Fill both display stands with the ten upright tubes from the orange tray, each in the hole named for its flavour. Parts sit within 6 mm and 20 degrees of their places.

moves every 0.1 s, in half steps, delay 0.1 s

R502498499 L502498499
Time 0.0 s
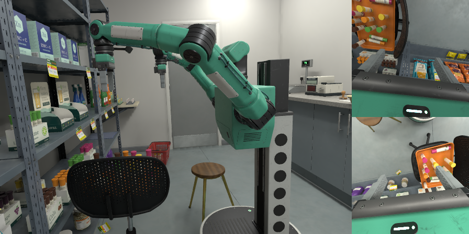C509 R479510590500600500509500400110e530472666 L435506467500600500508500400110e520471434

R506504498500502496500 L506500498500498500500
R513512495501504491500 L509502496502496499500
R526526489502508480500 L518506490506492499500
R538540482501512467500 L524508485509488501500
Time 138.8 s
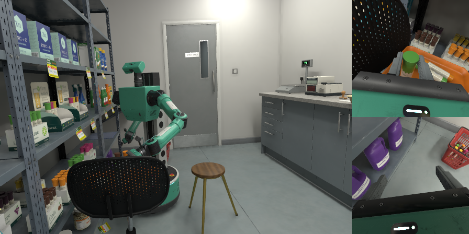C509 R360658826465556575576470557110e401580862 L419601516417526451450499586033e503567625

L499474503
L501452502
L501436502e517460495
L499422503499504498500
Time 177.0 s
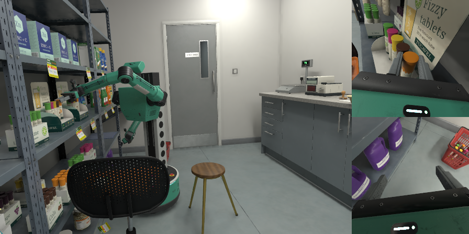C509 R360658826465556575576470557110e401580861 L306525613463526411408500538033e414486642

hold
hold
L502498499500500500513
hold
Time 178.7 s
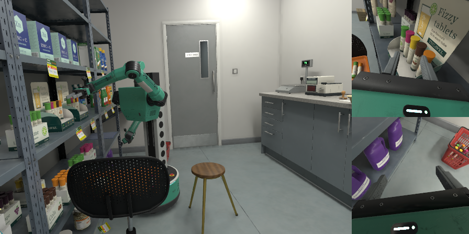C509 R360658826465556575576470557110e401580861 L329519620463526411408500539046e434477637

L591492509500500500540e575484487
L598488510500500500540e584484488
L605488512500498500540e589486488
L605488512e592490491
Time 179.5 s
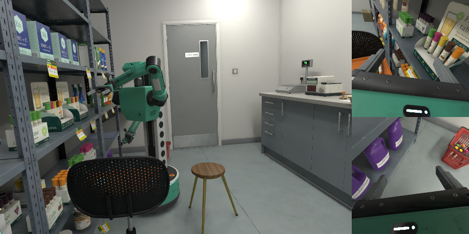C509 R360658826465556575576470557110e401580861 L370515624462525411408500539110e471473634

L558494508e559504501
L535496507e538502501
L515498504
hold
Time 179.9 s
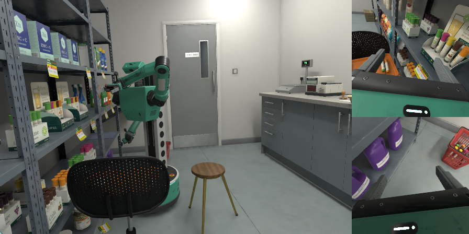C509 R360658826465556575576470557110e401580861 L380514626462526411408500539110e480473635

hold
L500498500
hold
hold
hold
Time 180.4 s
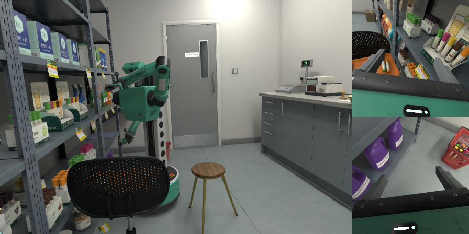C509 R360658826465556575576470557110e401580862 L381514625463526411408500538110e480473635

hold
hold
hold
hold
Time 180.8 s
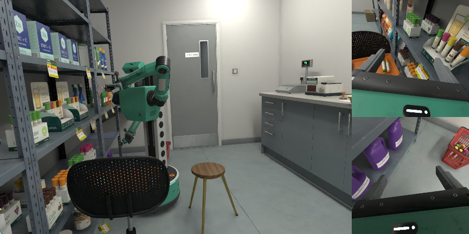C509 R360658826465556575576470557110e401580862 L381514625463526411408500538110e480473635

hold
hold
hold
hold
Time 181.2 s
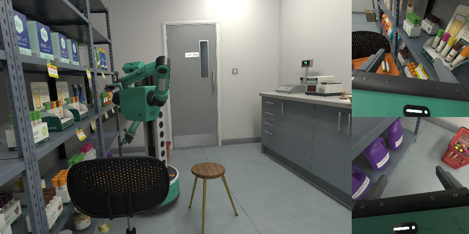C509 R360658826465556575576470557110e401580862 L381514625463526411408500538110e480473635

done
